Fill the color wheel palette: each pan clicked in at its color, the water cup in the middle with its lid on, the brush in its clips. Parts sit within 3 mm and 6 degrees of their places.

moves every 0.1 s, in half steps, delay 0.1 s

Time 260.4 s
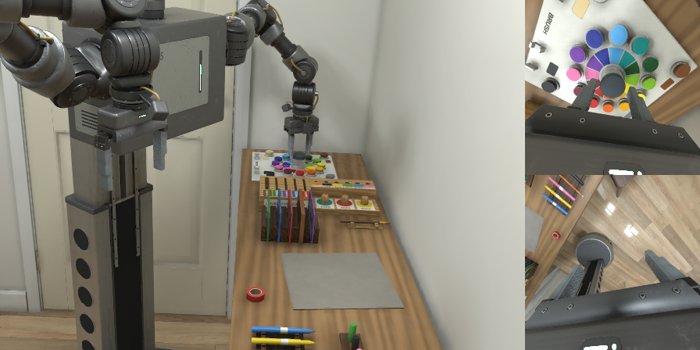C523 R453608497500600500441500420110e395530478 L545691755500600500591500542055e502577756

hold
L500500500
L500500500500500500469
hold
hold
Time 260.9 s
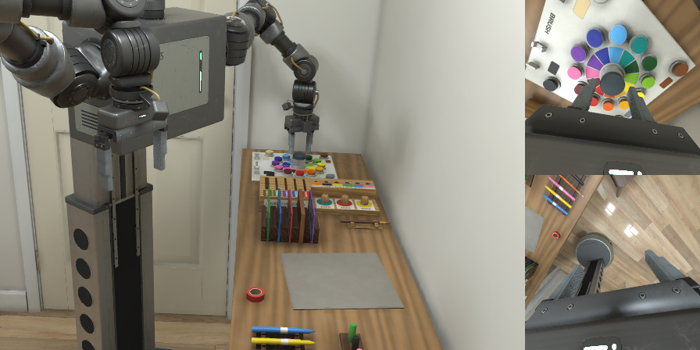C523 R453608497500600500441500420110e395530478 L545691755500600500591500542055e502576756

hold
hold
hold
L500502500
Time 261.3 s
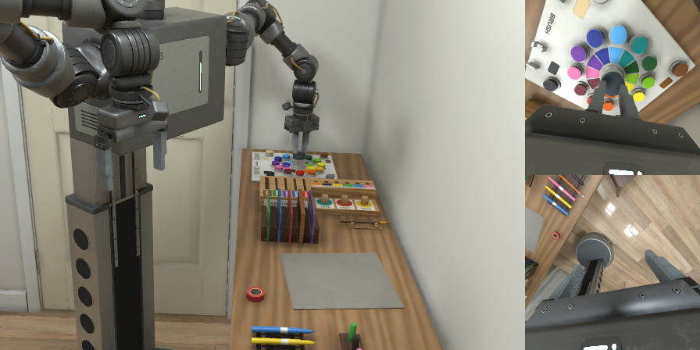C523 R453608497500600500441500420110e394530478 L545691756500600500591500542024e502576756

L500506500
L500510500
L498510499
L498506499
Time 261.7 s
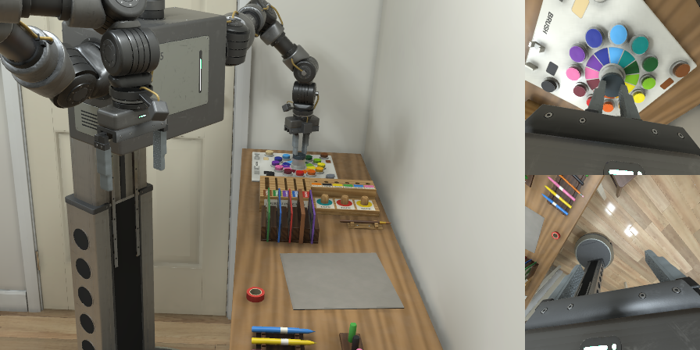C523 R453608497500600500441500420110e394530478 L545692756500600500591500542024e503577756

hold
hold
L500510500
L500518500
L500526500e506522499
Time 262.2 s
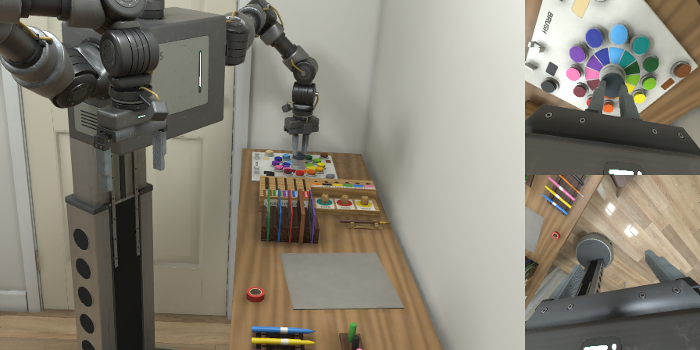C523 R453608496500600500441500420110e395530478 L545692755500600500591500542024e503577756

L500530500e504522500
Le507514500
L500526500
L500516500
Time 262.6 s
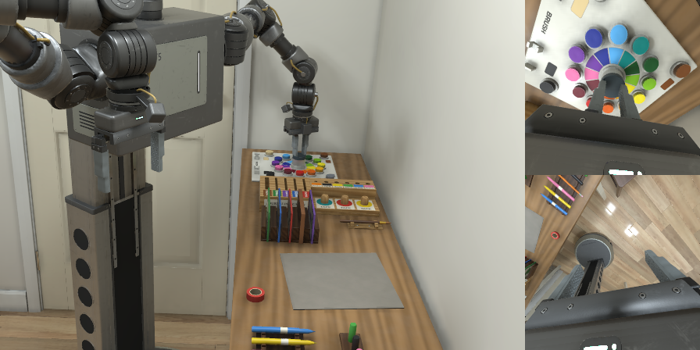C523 R452608496500600500441500420110e394531478 L545693755501600501591499542024e503579756

L500508500
L500504500
hold
hold
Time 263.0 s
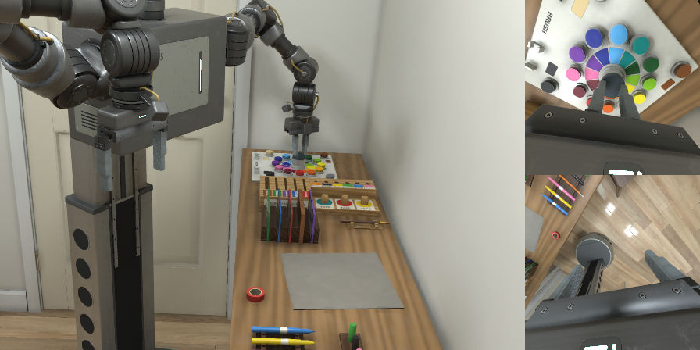C523 R453608497500600500441500420110e394531478 L545693755500600500591500542024e502578756

hold
L500498500
L500492500
L501480498500496500500
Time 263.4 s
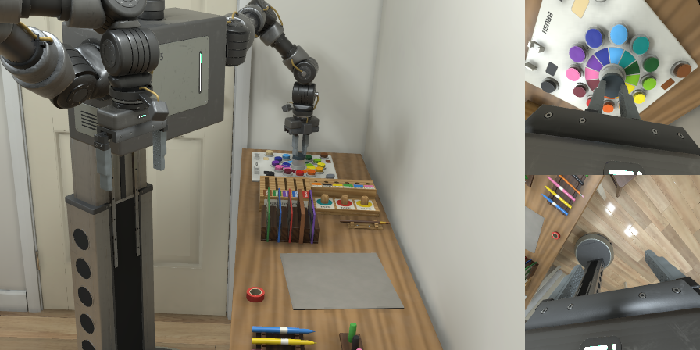C523 R453608497500600500441500420110e394531478 L545692755500600500591500542024e502578756

L502470489500490500516
L515472460500482500500
L529480426500476500500
L540490405500472500500e540516492
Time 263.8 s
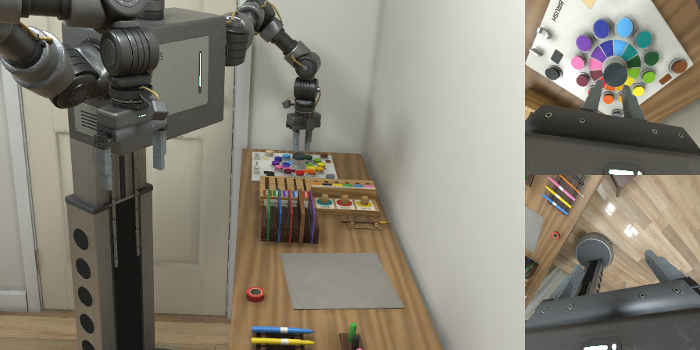C523 R453608497500600500441500420110e394530478 L547687750500600500586500550040e501576756

L543498397500470500500e549524490
L543502393500468500500e564524484
L543500393499468502500e574520480
L543500393499468502500
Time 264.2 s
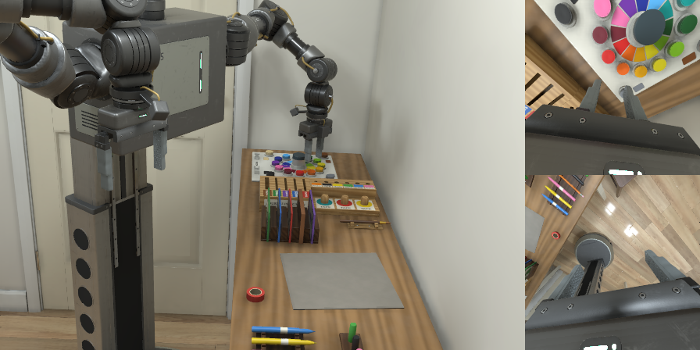C523 R453608497500600500441500420110e394530478 L556686728500600501573499568040e511579754

L543500393500466500500
L544500391500466500500
L543500393498468499500
L542500394498468499500
